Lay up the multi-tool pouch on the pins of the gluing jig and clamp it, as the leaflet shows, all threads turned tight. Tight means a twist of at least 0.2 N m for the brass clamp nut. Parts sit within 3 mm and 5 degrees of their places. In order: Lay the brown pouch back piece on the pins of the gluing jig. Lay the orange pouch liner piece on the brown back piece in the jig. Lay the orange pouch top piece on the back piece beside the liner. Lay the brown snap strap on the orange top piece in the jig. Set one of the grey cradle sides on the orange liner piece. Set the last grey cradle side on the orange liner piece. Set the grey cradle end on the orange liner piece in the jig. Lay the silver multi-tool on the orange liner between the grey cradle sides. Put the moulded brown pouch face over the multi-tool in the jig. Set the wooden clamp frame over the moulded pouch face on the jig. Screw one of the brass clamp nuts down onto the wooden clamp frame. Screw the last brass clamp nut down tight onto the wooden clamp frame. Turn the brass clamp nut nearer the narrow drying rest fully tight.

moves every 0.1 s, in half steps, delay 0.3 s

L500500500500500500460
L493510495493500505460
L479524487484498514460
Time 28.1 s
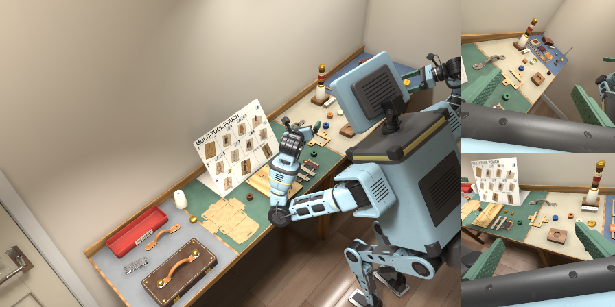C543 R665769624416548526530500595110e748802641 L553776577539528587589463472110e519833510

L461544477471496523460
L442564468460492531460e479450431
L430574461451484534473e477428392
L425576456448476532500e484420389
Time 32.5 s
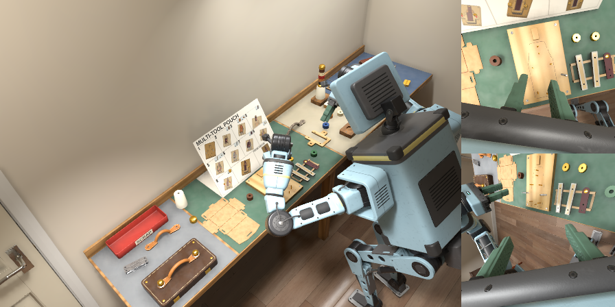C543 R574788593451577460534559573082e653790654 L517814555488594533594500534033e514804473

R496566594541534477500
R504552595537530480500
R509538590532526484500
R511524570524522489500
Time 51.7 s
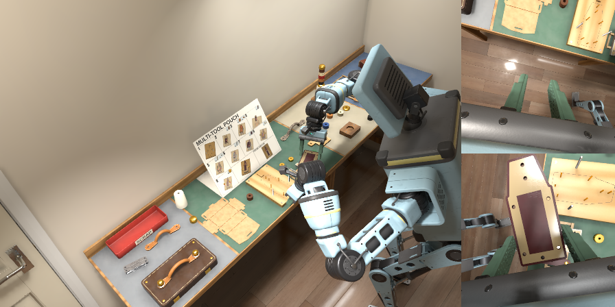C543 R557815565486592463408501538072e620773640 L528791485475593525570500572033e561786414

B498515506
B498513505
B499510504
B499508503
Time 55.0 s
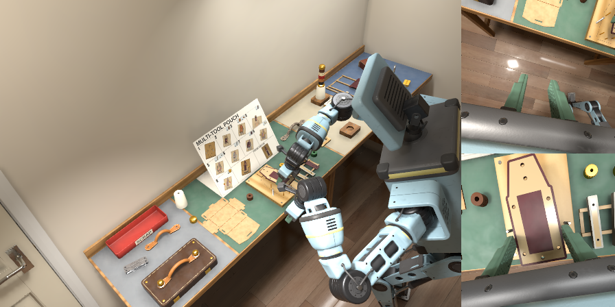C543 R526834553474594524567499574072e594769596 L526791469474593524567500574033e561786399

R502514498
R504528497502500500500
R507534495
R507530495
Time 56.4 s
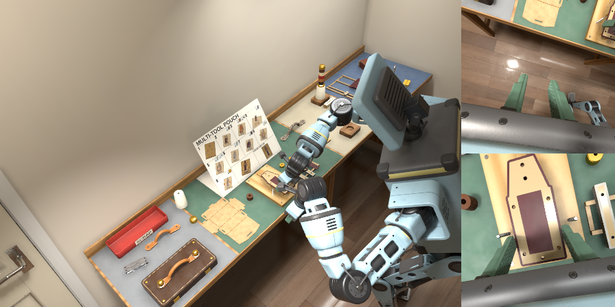C543 R527844552473593527572500570072e593775594 L526791470474593524567500574033e561786399

R500510500
R500510500
R500512500
R500512502
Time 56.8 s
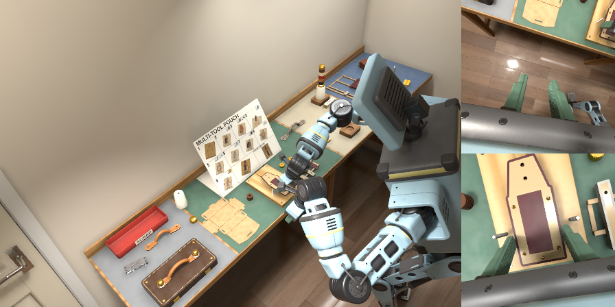C543 R527846552473593527571500570072e593777594 L526791470474593524567500574033e561786399

R500510502
R500510500
R500508500
hold
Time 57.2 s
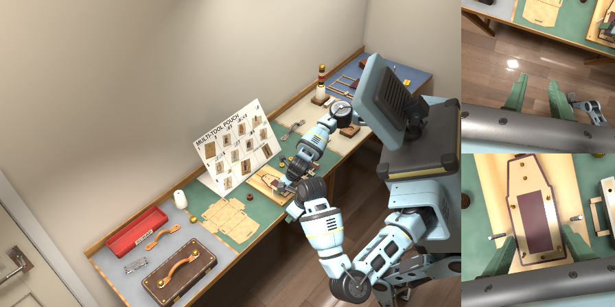C543 R527849552473593527571500570072e593778593 L526791470474593524567500574033e561786399

hold
R500504502500500500510
R500504502500500500509
hold
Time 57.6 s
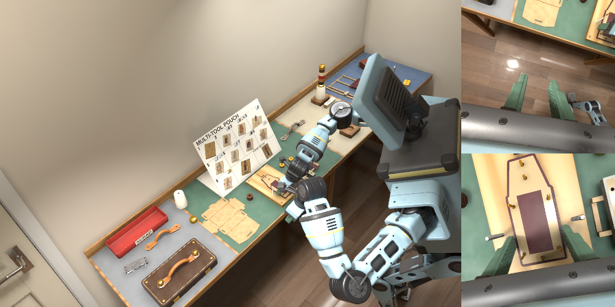C543 R527850552473593527571500570072e593779593 L526791469474593524567500574033e561786399

hold
R500498500
R500484500
R500462500
R500436500
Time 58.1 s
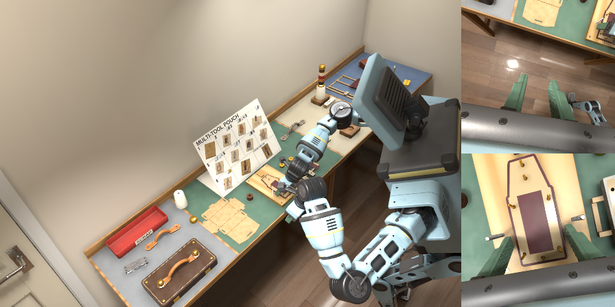C543 R527850552473592527571500570081e593779593 L526791469474593524567500574033e561786399

R500418502500494500500
R497412512498482498500e511446526
R491412523496472498500e518444536
R490414533496468498500e519456541
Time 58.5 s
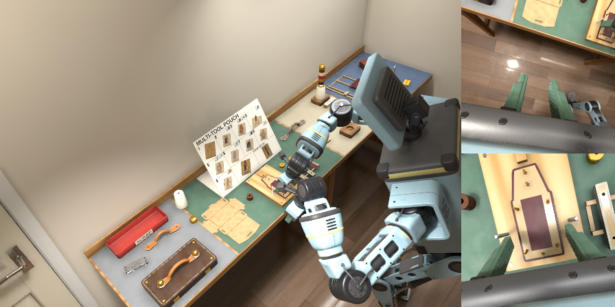C543 R527839552473592527571500571081e593772595 L526791470474593524567500574033e561786399

R489418537499466496500e521464539
R489422537499468496500e520468533
R488428533498474498500e519472529
R493450525498484498500e512482516
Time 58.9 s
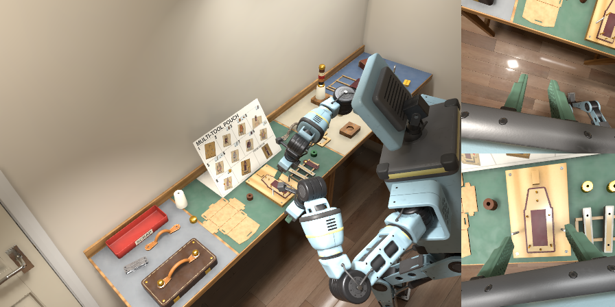C543 R525821558470593519555500584081e598762603 L526791470474594524568500574033e561787400

R496468516500492500500e505488507
R497486508e502494502
R500496502500500500500e500498500
R500500500e502496500
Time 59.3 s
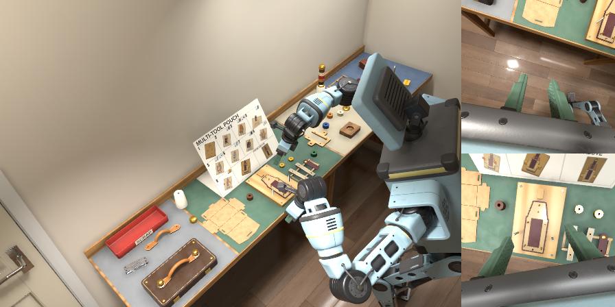C543 R523808564469594513540501591081e600758607 L526791470474593524567500574033e561786399

hold
hold
hold
B500498499
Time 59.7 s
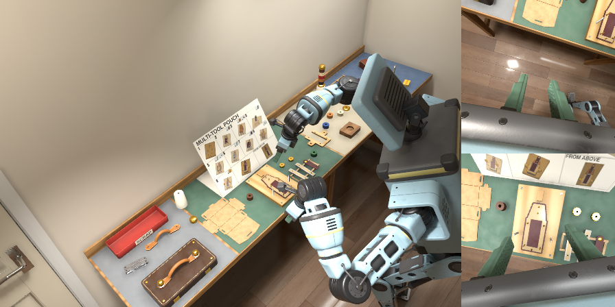C543 R523806565469594513539501592081e601756607 L526791470474593524568500574033e561786400

B500496497
B500493496
B500491495
B499488493
